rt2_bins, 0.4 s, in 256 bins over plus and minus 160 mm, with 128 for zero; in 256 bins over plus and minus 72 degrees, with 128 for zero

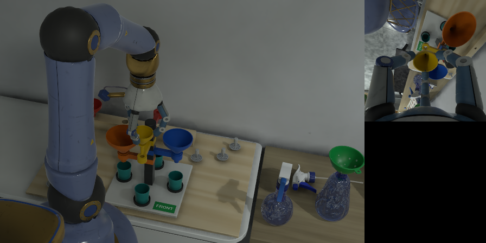R 370 -43 266, 0 0 -100, 99 -17 0, 49, tips 0 -32 146, 29 16 146, -28 16 146. Base. Camera -650 -339 1140, 77 15 -62, 23 -97 5

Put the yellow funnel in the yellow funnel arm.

0 129 129 103 127 128 128 193 128 128 128 128 128 128 128 128 128 128 128 128
